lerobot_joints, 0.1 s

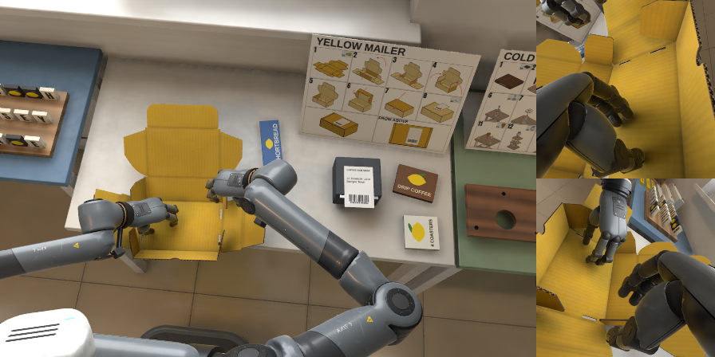R joints 37 65 -51 118 86 -49 -30, 493 -111 121, 3 5 -100, 21 98 6, 40, tips 17 18 124, 26 75 124, 6 75 124, -13 40 67. L joints 26 58 -67 120 35 -38 19, 437 69 20, 0 -4 -100, -57 82 -3, 39, tips 17 -19 123, 26 -75 125, 6 -75 124, -13 -40 67. Torso joints 629. Base. Camera 88 -239 1298, 37 3 -93, 10 -99 1
{"right_j1.pos": 36.9, "right_j2.pos": 64.6, "right_j3.pos": -51.5, "right_j4.pos": 117.7, "right_j5.pos": 86.0, "right_j6.pos": -49.1, "right_j7.pos": -29.8, "right_grip.pos": 42, "right_thumb_x.pos": 16.9, "right_thumb_y.pos": 18.2, "right_thumb_z.pos": 124.0, "right_index_x.pos": 26.1, "right_index_y.pos": 75.0, "right_index_z.pos": 124.5, "right_middle_x.pos": 5.6, "right_middle_y.pos": 74.8, "right_middle_z.pos": 124.5, "right_ring_x.pos": -13.1, "right_ring_y.pos": 40.3, "right_ring_z.pos": 67.0, "left_j1.pos": 25.7, "left_j2.pos": 57.6, "left_j3.pos": -66.6, "left_j4.pos": 119.7, "left_j5.pos": 35.1, "left_j6.pos": -37.6, "left_j7.pos": 18.5, "left_grip.pos": 41, "left_thumb_x.pos": 16.9, "left_thumb_y.pos": -19.0, "left_thumb_z.pos": 123.1, "left_index_x.pos": 26.1, "left_index_y.pos": -74.8, "left_index_z.pos": 124.6, "left_middle_x.pos": 5.6, "left_middle_y.pos": -75.0, "left_middle_z.pos": 124.1, "left_ring_x.pos": -13.1, "left_ring_y.pos": -40.1, "left_ring_z.pos": 66.8, "t1.pos": 629.4, "forward.pos": 0.0, "left.pos": 0.0, "turn_left.pos": 0.0}

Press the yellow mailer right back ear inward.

{"right_j1.pos": 42.3, "right_j2.pos": 58.6, "right_j3.pos": -53.0, "right_j4.pos": 109.6, "right_j5.pos": 91.2, "right_j6.pos": -56.2, "right_j7.pos": -39.5, "right_grip.pos": 42, "right_thumb_x.pos": 16.9, "right_thumb_y.pos": 17.9, "right_thumb_z.pos": 124.1, "right_index_x.pos": 26.1, "right_index_y.pos": 74.7, "right_index_z.pos": 125.0, "right_middle_x.pos": 5.6, "right_middle_y.pos": 75.0, "right_middle_z.pos": 124.5, "right_ring_x.pos": -13.1, "right_ring_y.pos": 40.3, "right_ring_z.pos": 67.3, "left_j1.pos": 24.1, "left_j2.pos": 57.1, "left_j3.pos": -67.0, "left_j4.pos": 117.9, "left_j5.pos": 34.0, "left_j6.pos": -35.2, "left_j7.pos": 18.1, "left_grip.pos": 48, "left_thumb_x.pos": 18.9, "left_thumb_y.pos": -12.8, "left_thumb_z.pos": 124.8, "left_index_x.pos": 25.8, "left_index_y.pos": -75.0, "left_index_z.pos": 124.7, "left_middle_x.pos": 5.6, "left_middle_y.pos": -74.6, "left_middle_z.pos": 123.9, "left_ring_x.pos": -13.1, "left_ring_y.pos": -40.1, "left_ring_z.pos": 66.9, "t1.pos": 628.3, "forward.pos": 0.0, "left.pos": 0.0, "turn_left.pos": 0.0}
